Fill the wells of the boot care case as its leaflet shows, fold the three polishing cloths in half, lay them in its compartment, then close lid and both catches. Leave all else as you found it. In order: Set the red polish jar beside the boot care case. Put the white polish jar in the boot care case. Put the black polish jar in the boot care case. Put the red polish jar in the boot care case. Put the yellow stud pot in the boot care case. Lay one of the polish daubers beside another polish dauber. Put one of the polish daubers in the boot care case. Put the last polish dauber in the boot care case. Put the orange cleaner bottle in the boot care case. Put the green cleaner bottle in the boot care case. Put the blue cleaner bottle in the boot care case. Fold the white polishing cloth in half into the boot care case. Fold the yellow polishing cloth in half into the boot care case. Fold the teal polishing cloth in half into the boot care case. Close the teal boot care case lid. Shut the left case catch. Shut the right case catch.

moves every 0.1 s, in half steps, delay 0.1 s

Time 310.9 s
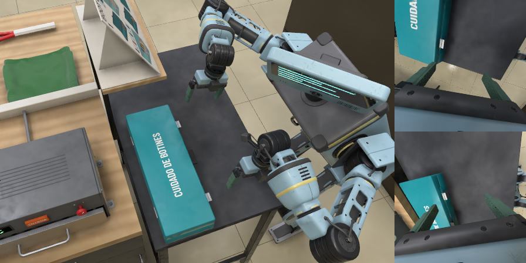C555 R520780481476597491590526534110e530744560 L555780395475596491590526535109e605745335

done
